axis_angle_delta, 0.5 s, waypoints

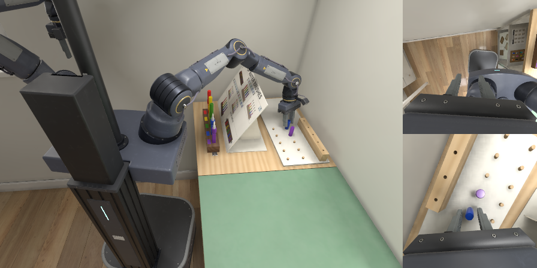R 381 -693 50, -15 -14 -98, -69 73 0, 35. L 236 234 423, 0 0 -100, 0 -100 0, 40. Base. Camera -591 -410 806, 73 12 -67, 15 -99 -2

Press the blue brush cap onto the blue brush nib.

right position: -0.1 -0.1 -0.4; rotation: -0.97 -0.26 -0.01 0.2; gripper: 0.0
left position: 0.0 0.0 0.0
base: 0.0 0.0 0.0
